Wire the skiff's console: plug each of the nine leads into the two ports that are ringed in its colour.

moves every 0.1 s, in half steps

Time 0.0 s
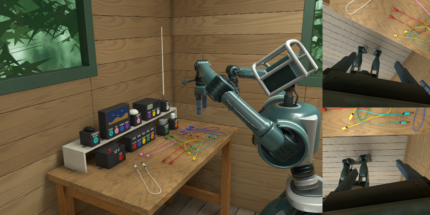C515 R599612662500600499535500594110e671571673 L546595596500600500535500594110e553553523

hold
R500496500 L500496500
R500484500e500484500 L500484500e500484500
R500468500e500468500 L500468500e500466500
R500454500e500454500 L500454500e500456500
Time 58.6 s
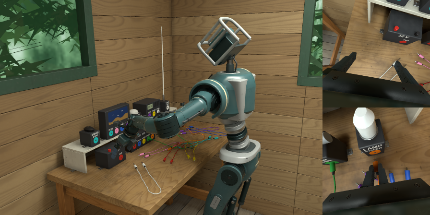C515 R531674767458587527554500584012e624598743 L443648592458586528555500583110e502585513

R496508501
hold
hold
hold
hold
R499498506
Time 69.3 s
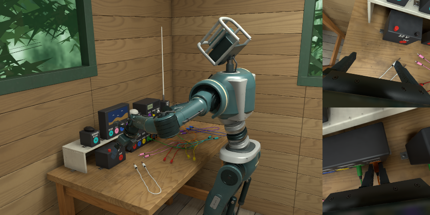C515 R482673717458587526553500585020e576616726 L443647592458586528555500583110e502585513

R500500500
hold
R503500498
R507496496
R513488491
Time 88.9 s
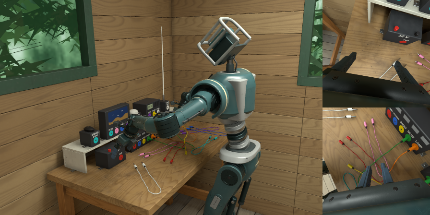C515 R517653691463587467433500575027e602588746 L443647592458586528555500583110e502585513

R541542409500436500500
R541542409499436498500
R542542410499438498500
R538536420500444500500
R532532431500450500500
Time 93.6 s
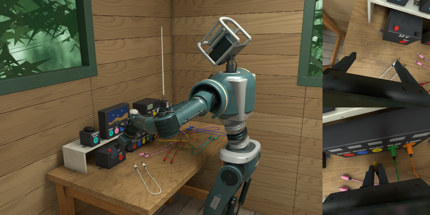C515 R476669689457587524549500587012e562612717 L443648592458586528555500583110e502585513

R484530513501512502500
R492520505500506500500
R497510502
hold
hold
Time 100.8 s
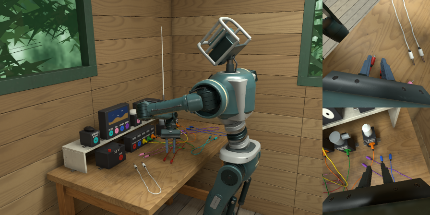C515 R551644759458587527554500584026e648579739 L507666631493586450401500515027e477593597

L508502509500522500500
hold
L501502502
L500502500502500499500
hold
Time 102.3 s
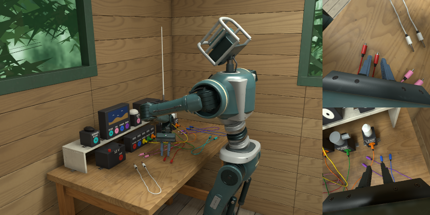C515 R551644759458587527554500584026e648579739 L499676639491586450402501519027e481598603

L498530501
L500518500503500501473
hold
L500502500500500500500
hold
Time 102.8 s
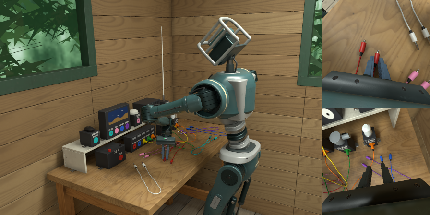C515 R551644759458587527554500584026e648579739 L499680640490587451402500519013e481600603

hold
hold
L502500499
L502492499
L502480499
L501460502500496500500
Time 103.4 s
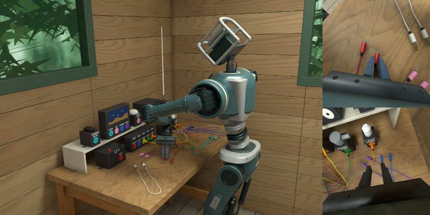C515 R551644759458587527554500584026e648579739 L499678639491587451402500519012e481599603

L502442503500488500500
L506426506500476500500e486464490
L511416510500462500500e487462492
L519414514500448500500e489466490
L521414517497438499500e490466492
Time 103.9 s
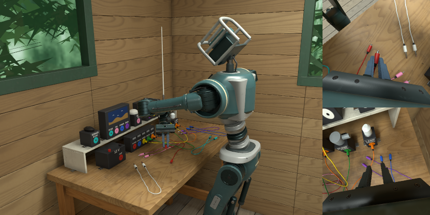C515 R551644759458587527554500584026e648579739 L501659642504587451400500492012e478591600

L522414519497434499500e488448489
L521414522500432500500e488450486
L521414522500432500500e489454479
L521414522500432500500
L520414523500432500500
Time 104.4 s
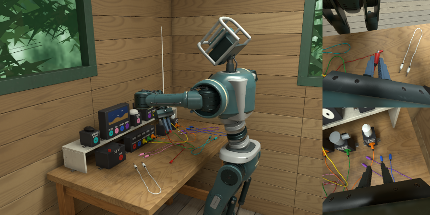C515 R551644759458587527554500584026e648579739 L507637647531587462422500437012e475579596

R500500500 L521414525500432500500
L519416526499432498500
L519414526499432498500e495458470
L518414527500432500500e496456469
L514412525500434500500e497464466
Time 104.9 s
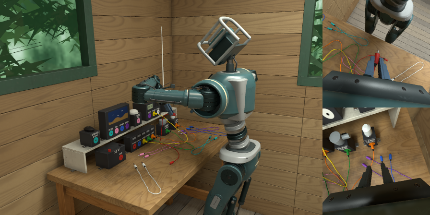C515 R551644759458587527554500584026e648579739 L512614654548587487473500404012e473569588

L507408517498432497500
L499402510498434494500
L488394500501434490500
L478386493503434486500e505460427
L471380485506434484500e511456421
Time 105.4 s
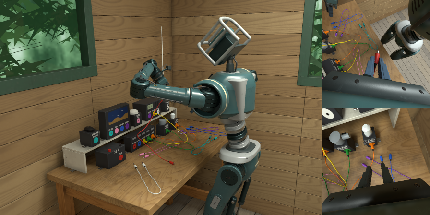C515 R551644759458587527554500584026e648579739 L511587656552583518533500406012e473560574

L467378483508436483500e515462424
L465376483509436485500e519462427
L463378484510436486500e523464433
L463376484512434490500e526462438
L462378482515434490500e529462445
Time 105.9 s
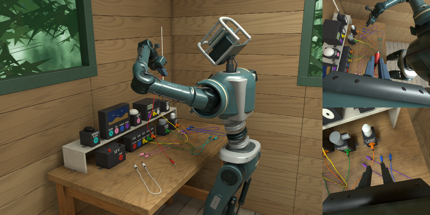C515 R551644759458587527554500584026e648579739 L501555651541573554580500439012e479550556

L459376481516434492500e531460453
L456380481514436493500e534458461
L451390472514442496500
L442406459512450497500
L432432440511462498500
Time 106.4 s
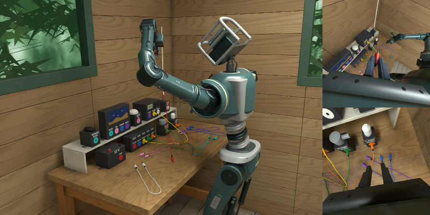C515 R551644759458587527554500584026e648579739 L489525644508563577599500489012e487540546

L422456424507474500500e516508459
L416474412503482501500e513516458
L413484407501486502500e510518465
L411488405500488500500e507520471
L410488403500490500500e506514480
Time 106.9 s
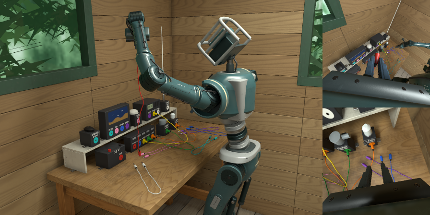C515 R551644759458587527554500584026e648579739 L468518621495560580600500507012e490544536

L410486403500490500500e506506487
L413488404501490502500e508498490
L421488413501490502500e508492495
L433490427500492500500
L450494449498494501500
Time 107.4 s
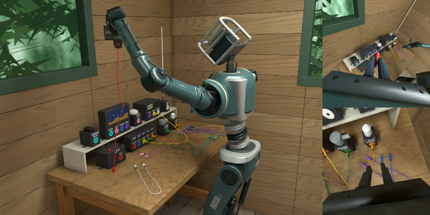C515 R551644759458586527554500584026e648579739 L447515597489559580599499515012e491544534

L469496470498496501500
L485498488
L496498498
hold
hold
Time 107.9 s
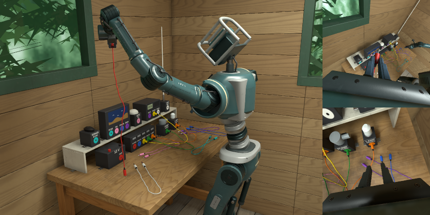C515 R551644759458587527554500584026e648579739 L442514593487559579599500516012e491542535

hold
hold
hold
hold
hold
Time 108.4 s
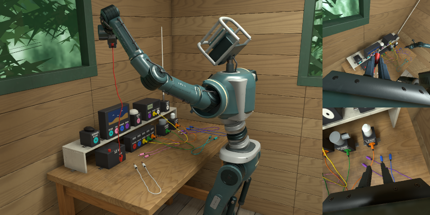C515 R551644759458587527554500584026e648579739 L442514593487559579599500516012e491542535

hold
hold
hold
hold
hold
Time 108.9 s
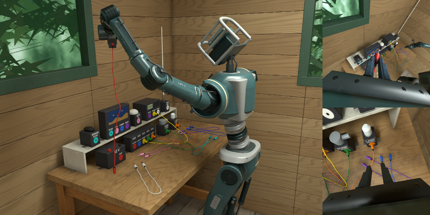C515 R551644759458587527554500584026e648579739 L442514593487559579599500516012e491542535

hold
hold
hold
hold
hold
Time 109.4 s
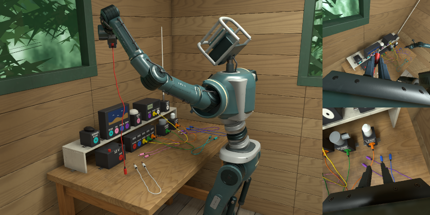C515 R551644759458587527554500584026e648579739 L442514593487559579599500516012e491542535

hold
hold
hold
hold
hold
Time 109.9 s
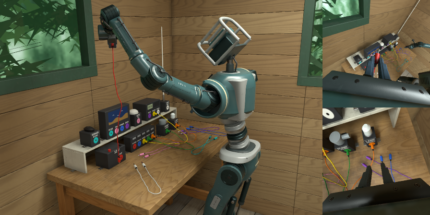C515 R551644759458587527554500584026e648579739 L442514593487559579599500516012e491542535

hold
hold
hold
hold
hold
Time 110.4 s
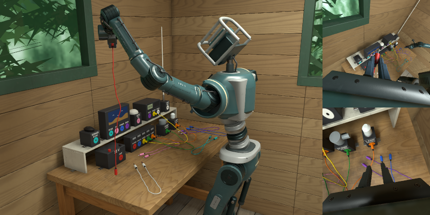C515 R551644759458587527554500584026e648579739 L442514593487559579599500516012e491542535

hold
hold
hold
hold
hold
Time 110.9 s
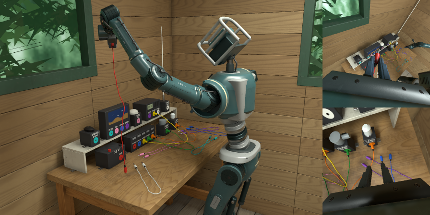C515 R551644759458587527554500584026e648579739 L442514593487559579599500516012e491542535

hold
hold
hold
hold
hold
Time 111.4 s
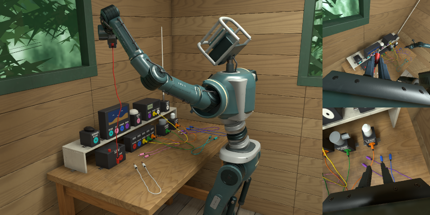C515 R551644759458587527554500584026e648579739 L442514593487559579599500516012e491542535

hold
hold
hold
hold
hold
